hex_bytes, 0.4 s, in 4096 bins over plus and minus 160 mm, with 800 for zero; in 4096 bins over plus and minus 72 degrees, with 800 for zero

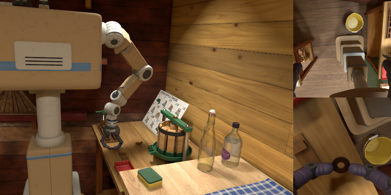R -163 628 1200, 0 100 0, -99 -1 15, 21, tips 0 -21 130, 0 17 131. L -659 -15 1305, 0 100 0, 94 0 33, 126, tips 0 75 146, 0 -74 147. Base. Camera 1476, 2 25 97, 100 -6 0

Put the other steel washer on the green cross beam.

69A5B6480800800800F42800800800800800800800800800800800800000800800800800800800800800800
